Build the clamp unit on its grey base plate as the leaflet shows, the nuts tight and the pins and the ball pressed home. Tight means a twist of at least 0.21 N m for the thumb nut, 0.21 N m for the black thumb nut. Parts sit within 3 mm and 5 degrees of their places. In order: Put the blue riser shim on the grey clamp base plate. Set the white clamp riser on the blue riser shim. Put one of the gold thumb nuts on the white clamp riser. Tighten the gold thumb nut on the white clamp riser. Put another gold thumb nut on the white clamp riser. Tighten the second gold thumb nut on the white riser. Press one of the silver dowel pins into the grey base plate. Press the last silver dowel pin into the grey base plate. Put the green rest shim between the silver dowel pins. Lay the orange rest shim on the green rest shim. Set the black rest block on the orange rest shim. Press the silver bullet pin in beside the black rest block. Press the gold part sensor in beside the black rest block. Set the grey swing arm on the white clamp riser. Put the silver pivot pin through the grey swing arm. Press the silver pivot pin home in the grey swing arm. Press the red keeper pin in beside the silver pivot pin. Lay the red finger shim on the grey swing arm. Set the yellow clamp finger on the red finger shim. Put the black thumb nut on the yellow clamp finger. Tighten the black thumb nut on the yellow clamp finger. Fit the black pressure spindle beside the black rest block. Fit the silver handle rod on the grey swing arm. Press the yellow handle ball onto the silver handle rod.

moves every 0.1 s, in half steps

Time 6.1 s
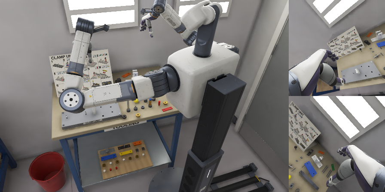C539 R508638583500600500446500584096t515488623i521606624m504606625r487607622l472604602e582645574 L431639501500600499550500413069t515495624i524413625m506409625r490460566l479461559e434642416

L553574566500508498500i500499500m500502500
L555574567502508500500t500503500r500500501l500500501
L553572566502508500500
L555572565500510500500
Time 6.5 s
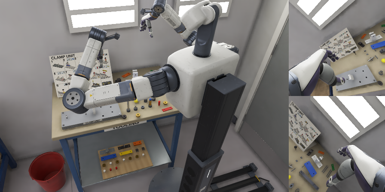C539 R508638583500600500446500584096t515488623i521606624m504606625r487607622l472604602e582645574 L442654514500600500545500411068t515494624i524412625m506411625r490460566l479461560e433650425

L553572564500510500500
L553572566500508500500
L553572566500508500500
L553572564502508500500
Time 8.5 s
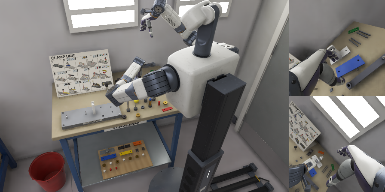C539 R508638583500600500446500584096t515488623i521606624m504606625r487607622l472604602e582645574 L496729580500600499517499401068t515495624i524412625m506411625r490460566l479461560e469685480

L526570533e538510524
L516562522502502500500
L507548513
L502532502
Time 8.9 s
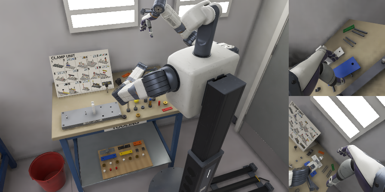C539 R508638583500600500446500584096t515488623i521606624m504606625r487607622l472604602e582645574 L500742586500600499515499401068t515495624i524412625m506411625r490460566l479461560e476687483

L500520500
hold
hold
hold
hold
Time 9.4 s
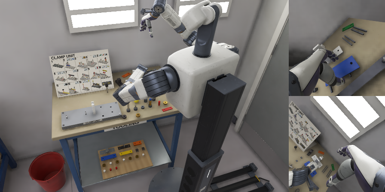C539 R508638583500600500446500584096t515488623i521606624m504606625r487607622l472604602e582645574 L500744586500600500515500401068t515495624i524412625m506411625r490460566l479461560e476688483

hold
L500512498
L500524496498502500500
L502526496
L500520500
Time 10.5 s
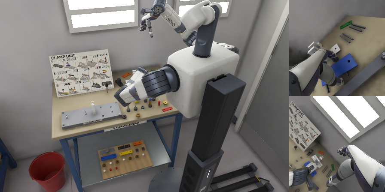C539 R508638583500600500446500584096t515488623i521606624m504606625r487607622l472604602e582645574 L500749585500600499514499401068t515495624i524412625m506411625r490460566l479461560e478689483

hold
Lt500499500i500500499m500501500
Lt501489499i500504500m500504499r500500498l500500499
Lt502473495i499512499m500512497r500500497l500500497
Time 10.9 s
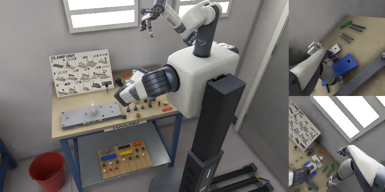C539 R508638583500600500446500584096t515488623i521606624m504606625r487607622l472604602e582645574 L500749585500600499514499401052t515486625i524419625m506419625r490460566l479461560e478689483

Lt504459487i498522496m499520494r500500497l501500497
Lr500500497
Lt503465490m499519495r500500497l501499498
Lt502471492i499517497m500516496r500500497l500500498
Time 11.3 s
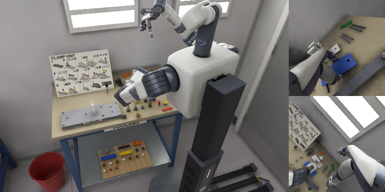C539 R508638583500600500446500584096t515488623i521606624m504606625r487607622l472604602e582645574 L500749585500600499514499401046t516482624i523421625m506422625r490460562l479460556e478689483

L500496500t501476494i499514498m500513497r500500497l500500498
L500490500t500482496i500510498m500509498r500500497l500500498
L500484500t500487498i500508499m500507499l500499498
L500478500t500490498i500506499m500505499r500499497l500499498
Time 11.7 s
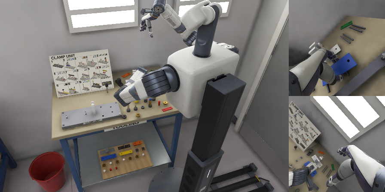C539 R508638583500600500446500584096t515488623i521606624m504606625r487607622l472604602e582645574 L500748585500600499514499401047t515484624i524422625m506422625r490460559l479460553e478689483

L500476500t500491499i500505500l500499498
L500476500t500490499
L500482500t501485498i499508500m500507499r499498499l500499499
Lt501481497i499509499m500509498
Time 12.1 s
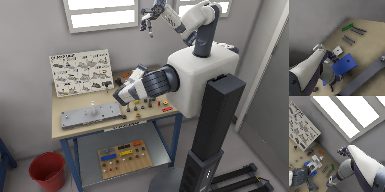C539 R508638583500600500446500584096t515488623i521606624m504606625r487607622l472604602e582645574 L500743585500600499514499401048t515484624i524422626m506422625r490459556l478459551e476688483

L500496500
hold
Lt501483497
hold
Lt502484498i499508499m500508498
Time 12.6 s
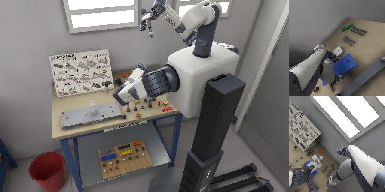C539 R508638583500600500446500584096t515488623i521606624m504606625r487607622l472604602e582645574 L500743585500600499514499401047t515484624i524422626m506422625r490457556l478458551e476688483

Lt502485498
L500498500
L500486500
L496468498
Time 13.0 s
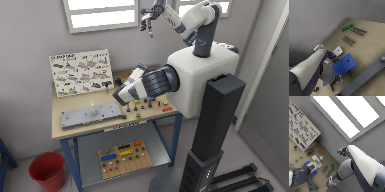C539 R508638583500600500446500584096t515488623i521606624m504606625r487607622l472604602e582645574 L500742585500600499514499401047t515484624i524422626m507422625r490457556l478458551e476688483

L489442491
L478422481500498500500e459478487
L461414469e446474478
L447418456500498500500e440474465
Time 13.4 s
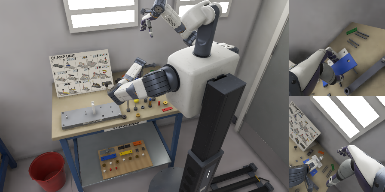C539 R508638583500600500446500584096t515488623i521606624m504606625r487607622l472604602e582645574 L496728582500600499515499401047t515484624i524422626m507422625r490457556l478458551e468684480

L436430446500496502500
L426438439
L423452435498496500500
L419462432498496500500
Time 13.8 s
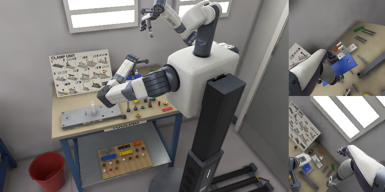C539 R508638583500600500446500584096t515488623i521606624m504606625r487607622l472604602e582645574 L482715570499600500517500402047t515484624i524422626m507422625r490457556l478458551e456680469

L415470430500496502500
L415474430500496502500
L415480430e455472420
L416484428498496500500e459468419
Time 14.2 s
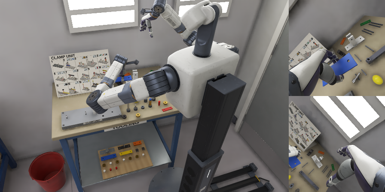C539 R508638583500600500446500584096t515488623i521606624m504606625r487607622l472604602e582645574 L467710557498600500520500402047t515484624i524422626m507422625r490457556l478458551e446676453

L415486430500496502500e465470418
L414490428500496502500e471470416
L414494428500496502500e475468417
L416494428500496500500e481464419
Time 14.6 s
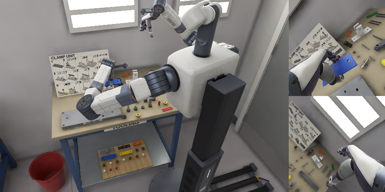C539 R508638583500600500446500584096t515488623i521606624m504606625r487607622l472604602e582645574 L447708541497600499523500403047t515484624i524422626m507422625r490457556l478458551e440670436

L415498430500496500500e485464422
L415500430500494502500
L417506430
L417508432500496502500
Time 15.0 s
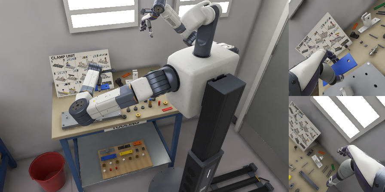C539 R508638583500600500446500584096t515488623i521606624m504606625r487607622l472604602e582645574 L429708526496600499526500403047t515484624i524422626m507422625r490457556l478458551e438662420

L421514435500496500500
L421520435500496500500
L423528437500496502500
L427536437500496502500
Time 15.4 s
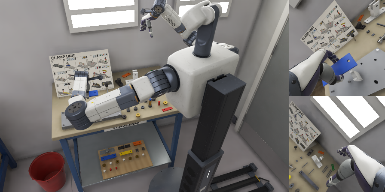C539 R508638583500600500446500584096t515488623i521606624m504606625r487607622l472604602e582645574 L415711514496600499528500404047t515484624i524422626m507422625r490457556l478458551e438656409

L434548444500496502500
L441558449500496502500
L454568461
L467572472
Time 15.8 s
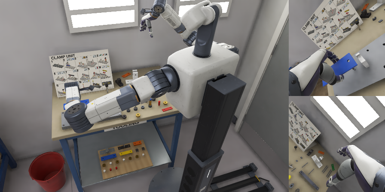C539 R508638583500600500446500584096t515488623i521606624m504606625r487607622l472604602e582645574 L401724502495600499531501405047t515484624i524422626m507422625r490457556l478458551e439656405

L481566486
L491554493
L498538496
L500522498
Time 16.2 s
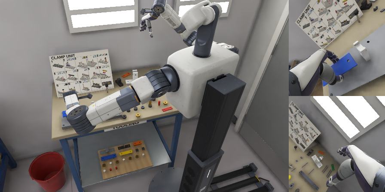C539 R508638583500600500446500584096t515488623i521606624m504606625r487607622l472604602e582645574 L398735500495600499531501405047t515484624i524422626m507422625r490457556l478458551e440661407

hold
L500502500500498500500
hold
hold
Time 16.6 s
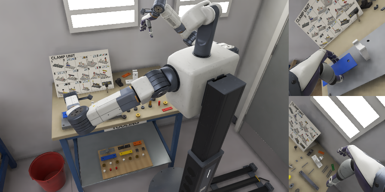C539 R508638583500600500446500584096t515488623i521606624m504606625r487607622l472604602e582645574 L398737500495600499532501405047t515484624i524422626m507422625r490457556l478458551e441661408

hold
L500500502500502500500
L500502502
L500502502498502500500
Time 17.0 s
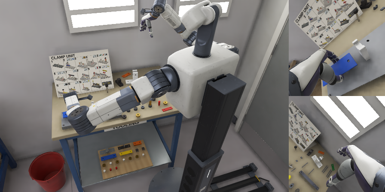C539 R508638583500600500446500584096t515488623i521606624m504606625r487607622l472604602e582645574 L398737500495600499531500405047t515484624i524422626m507422625r490457556l478458551e441662408

L500502502
hold
hold
hold
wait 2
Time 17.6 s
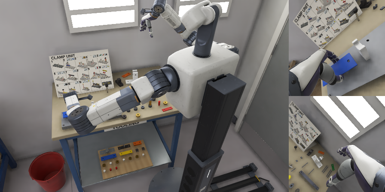C539 R508638583500600500446500584096t515488623i521606624m504606625r487607622l472604602e582645574 L398737500495600498530500405047t515484624i524422626m507422625r490457556l478458551e441662408

L500502500
L500506498500502502500
L502510498
L502512498
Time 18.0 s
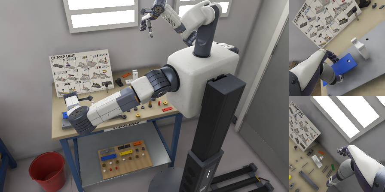C539 R508638583500600500446500584096t515488623i521606624m504606625r487607622l472604602e582645574 L398739500495600498530500404047t515484624i524422626m507422625r490457556l478458551e441663409

L500512500
L500512500
L500512500
L500512500
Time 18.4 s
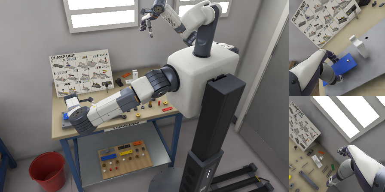C539 R508638583500600500446500584096t515488623i521606624m504606625r487607622l472604602e582645574 L398742500495600498530500404047t515484624i524422626m507422625r490457556l478458551e441664409

L500510500
L500510500
L500512500
L500512500
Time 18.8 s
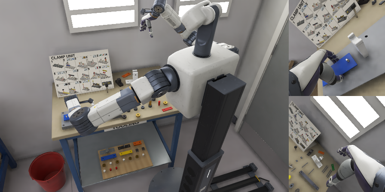C539 R508638583500600500446500584096t515488623i521606624m504606625r487607622l472604602e582645574 L398744500495600498530500404047t515485624i524423625m507422625r490457556l478458551e441665410

L500512500
L502514498t500485498i500507499m499506499e500500504
L500500500
hold
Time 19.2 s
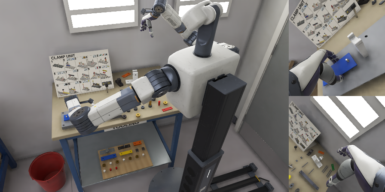C539 R508638583500600500446500584096t515488623i521606624m504606625r487607622l472604602e582645574 L398744500494600498530500404047t515485624i524422625m506422626r490457556l478458551e441665410

hold
hold
hold
hold
Lt501489499i500505500m500505499
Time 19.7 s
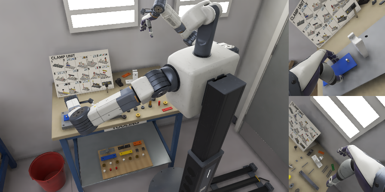C539 R508638583500600500446500584096t515488623i521606624m504606625r487607622l472604602e582645574 L398744500495600498530500405047t515485625i524423625m506422626r490457556l478458551e441665410

Lt500497500i500501500m500501500
Lt500501500i500499500m500499500
Lt500503500i500496500m500496500
Lt500505500i500494500m500494500
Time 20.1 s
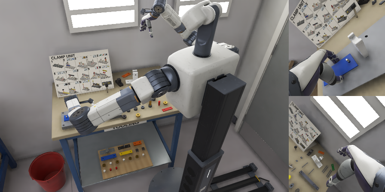C539 R508638583500600500446500584096t515488623i521606624m504606625r487607622l472604602e582645574 L398744500495600498530500404051t515487625i524421625m506421626r490457556l478458551e441665410

Lt500507500i500491500m500493500r500501504l500500503
Lt500505500i499492500l501502505
Lt500502500i499494500r500502507l500501503
Li500499500l501502504
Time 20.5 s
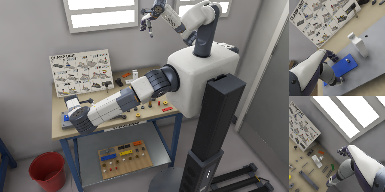C539 R508638583500600500446500584096t515488623i521606624m504606625r487607622l472604602e582645574 L398744500495600498530500404065t515493625i523411625m506414626r490459562l478460555e441665410

Li500502500r500501505l500501504
L500496500i500503500r500500502l501501503
L500484500r500500502l500500502
L502466502
